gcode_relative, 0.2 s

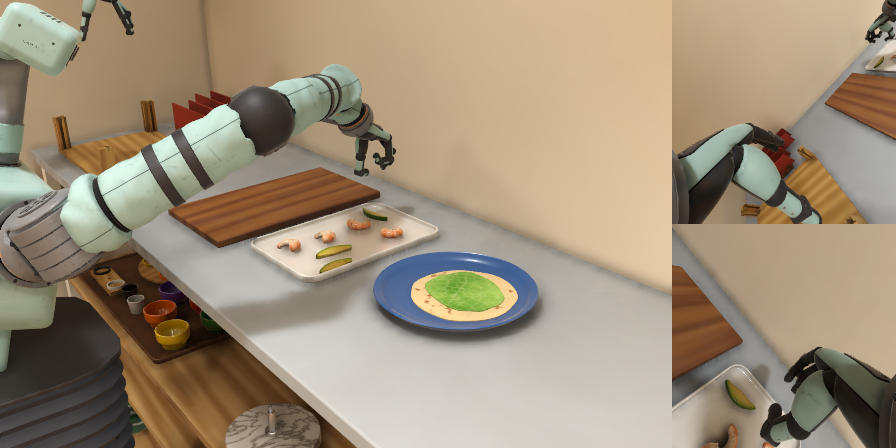R 720 -144 101, 2 0 -100, 100 9 2, 20, tips 13 16 90, 14 60 91, 5 37 62. L 426 368 345, 0 0 -100, -100 0 0, 81, tips 13 10 103, 18 -89 104, 3 -90 105. Base. Camera -75 -1178 552, 52 76 -39, 82 -58 -5

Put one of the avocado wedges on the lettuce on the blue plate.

T1 G91 G1 X5.5 Y13.1 Z1.2 A0.0 B0.9 C1.3 S19.3
T1 M100 (thumb) 0.2 -2.3 1.0
T1 M100 (index) 0.0 3.0 0.3
T1 M100 (middle) 0.0 0.0 1.0
